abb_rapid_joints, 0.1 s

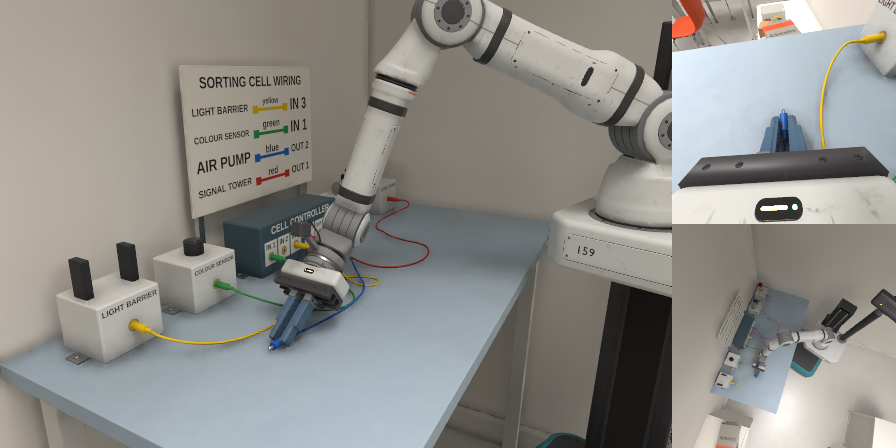R joints 42 59 102 -69 -43 22, 620 -306 15, 77 17 -61, 21 -98 0, 11. Torso joints 548. Base. Camera 1032 271 406, -65 -71 -29, -74 67 -1
MoveAbsJ [41.5,59.2,102.0,-69.0,-42.9,22.2], vmax, fine, tool0;
g_MoveTo 10.9;
Set_torso [547.8];
Set_base [0.0,0.0,0.0];

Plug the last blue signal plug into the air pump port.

MoveAbsJ [41.5,58.4,102.4,-69.4,-42.8,22.7], vmax, fine, tool0;
g_MoveTo 0.0;
Set_base [0.1,0.0,0.0];
